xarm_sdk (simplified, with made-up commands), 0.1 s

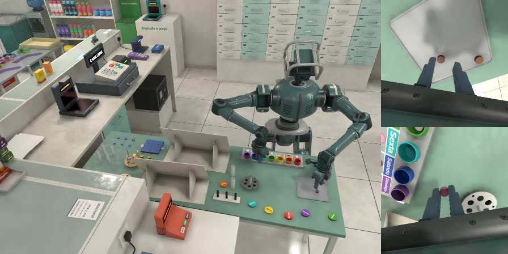R 383 -249 89, -1 1 -100, 88 48 -1, 16. L 541 66 55, -1 0 -100, -67 74 0, 34. Base. Camera 1723 -477 1335, -80 -10 -60, -9 99 -6
right.set_servo_cartesian([382.7, -249.1, 89.2, -179.6, -0.6, 118.4])
right.set_gripper_position(127)
left.set_servo_cartesian([541.0, 66.0, 54.6, 179.8, -0.3, -138.0])
left.set_gripper_position(260)
base.move(0.0, 0.0, 0.0)

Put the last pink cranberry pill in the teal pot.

right.set_servo_cartesian([382.6, -249.0, 89.2, -179.6, -0.6, 118.4])
right.set_gripper_position(106)
left.set_servo_cartesian([551.9, 67.9, 43.6, 180.1, 0.0, -138.0])
base.move(0.1, -0.2, 0.0)
